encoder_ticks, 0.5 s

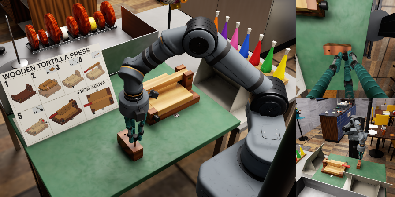R joints 45 -90 45 91 -14 52 -104, 464 177 108, -1 -1 -100, -70 -71 1, 23. Torso joints 789. Base. Camera -218 619 993, 61 -45 -65, -58 -82 2
2560,1029,2556,3085,1889,2644,861,23,789,0,0,2048

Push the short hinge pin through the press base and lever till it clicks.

2519,1071,2458,3077,1851,2770,821,0,789,0,0,2048
